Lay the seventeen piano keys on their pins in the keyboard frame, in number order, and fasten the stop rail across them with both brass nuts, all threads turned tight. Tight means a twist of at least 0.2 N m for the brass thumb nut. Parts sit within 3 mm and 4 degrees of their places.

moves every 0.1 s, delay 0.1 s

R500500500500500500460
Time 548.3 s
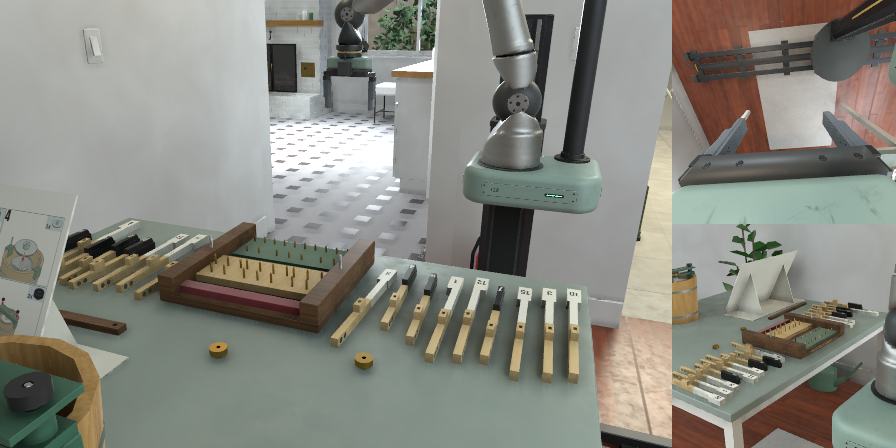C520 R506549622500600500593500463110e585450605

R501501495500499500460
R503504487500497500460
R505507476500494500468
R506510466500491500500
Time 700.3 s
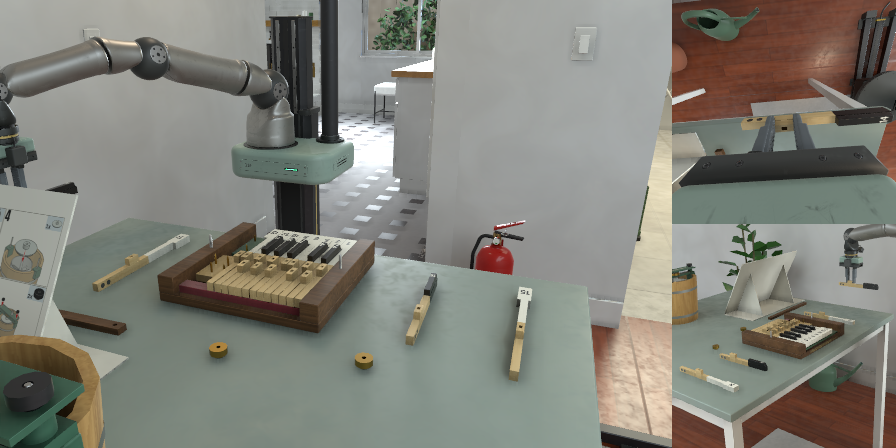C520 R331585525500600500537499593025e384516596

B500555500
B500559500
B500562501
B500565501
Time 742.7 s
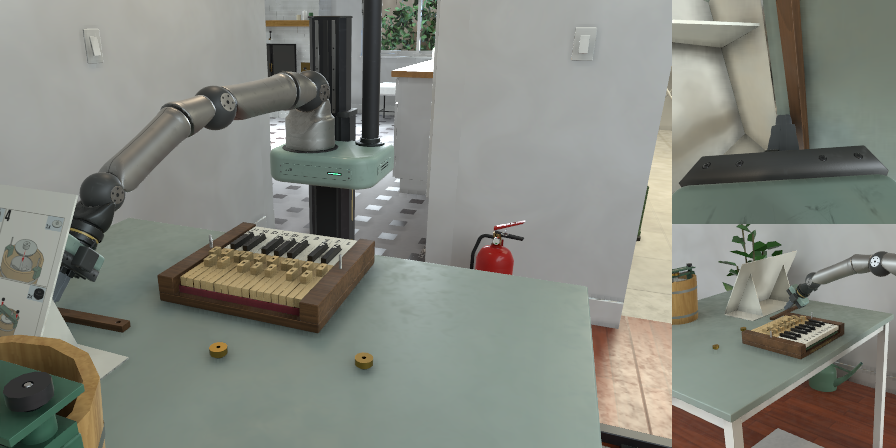C520 R375609452474570433526572565000e427541570

R508502520515500494500
R508502522514500494500
R508500522513500495500
R508501522513500495500
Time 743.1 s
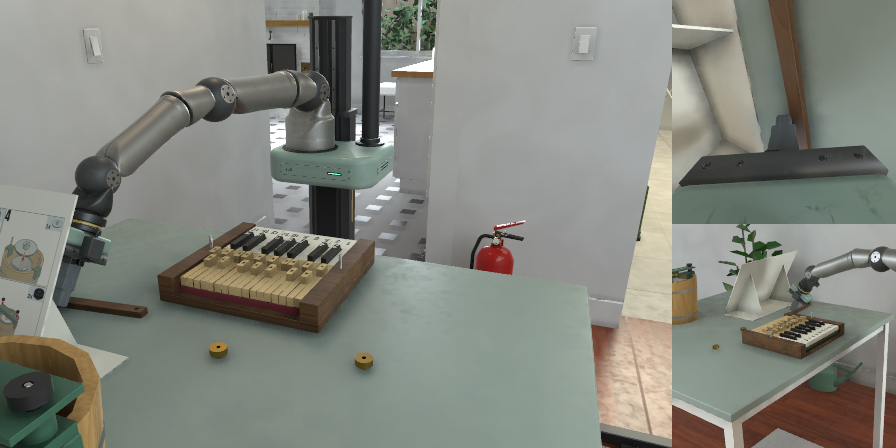C520 R378609462480584450531554578000e427537570

R508501519512500495500
R506501518511500496500
R505501515509500497500
R505501512507500497500
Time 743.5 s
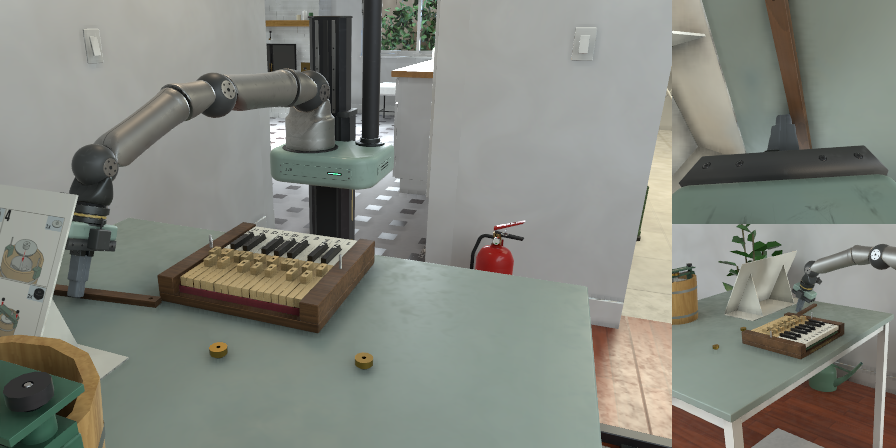C520 R381609470486593465534537586000e428534570

R503499506
R500496501
R499491499
R502486500501500500500
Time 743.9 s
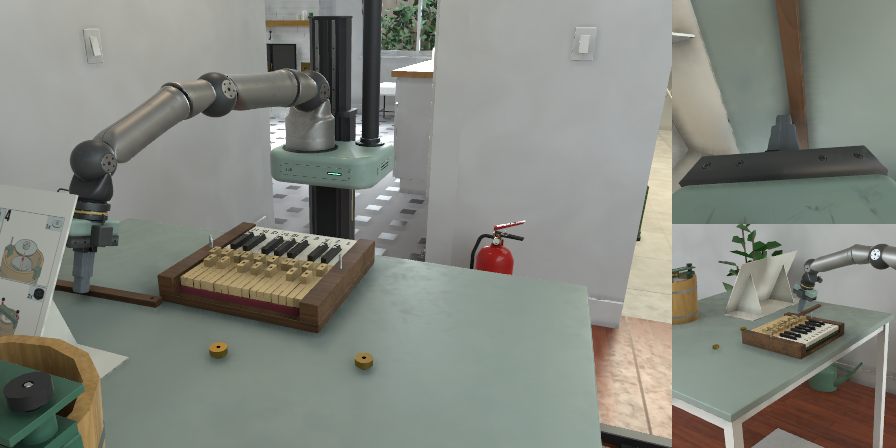C520 R382608472488594470535533588000e428534570

R513486501503500499500
R524489502505500498528
R530495502507500497500
R529500502507500497500
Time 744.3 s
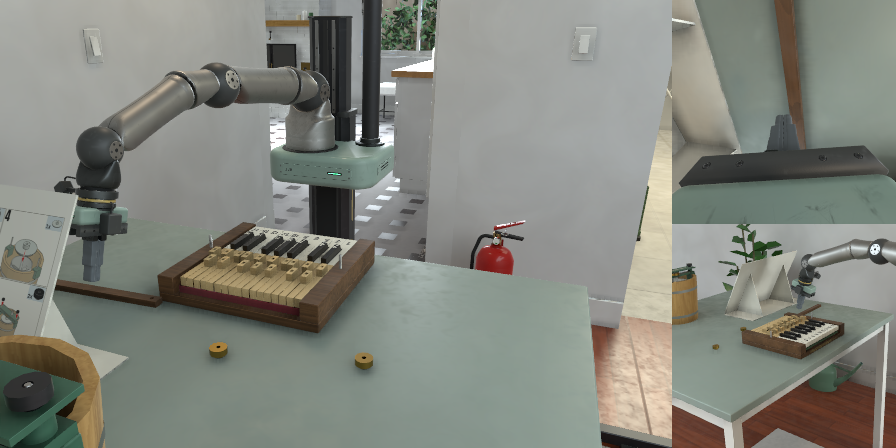C520 R390603473490596475536527589015e430529569

R518503501
hold
hold
hold
hold
